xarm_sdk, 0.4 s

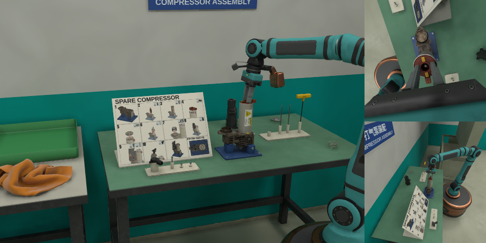R 524 187 994, 3 17 -99, 98 -18 0, 27. Camera -814 1163 1444, 85 -42 -32, -44 -90 0
arm.set_servo_cartesian([523.7, 186.7, 994.1, -179.9, -9.8, 79.8])
arm.set_gripper_position(206)

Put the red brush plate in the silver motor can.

arm.set_servo_cartesian([523.7, 187.1, 984.7, -179.9, -9.8, 79.7])
arm.set_gripper_position(3)
